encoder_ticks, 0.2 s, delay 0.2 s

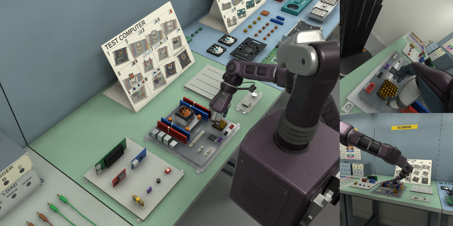R joints 49 55 -68 61 114 -75 -108, 439 -317 43, 0 0 -100, -16 99 0, 43, tips 13 11 104, 20 66 105, 5 67 105, -9 34 53, -18 32 49. Torso joints 797. Base. Camera -109 465 1043, 51 -48 -72, -68 -73 0
2602,2674,1270,2743,3351,1191,824,43,13,11,104,20,66,105,5,67,105,-9,34,53,-18,32,49,797,0,0,2048

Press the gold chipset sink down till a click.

2602,2674,1270,2742,3351,1190,823,26,13,19,104,20,60,105,5,61,105,-9,34,55,-18,32,49,797,0,0,2048
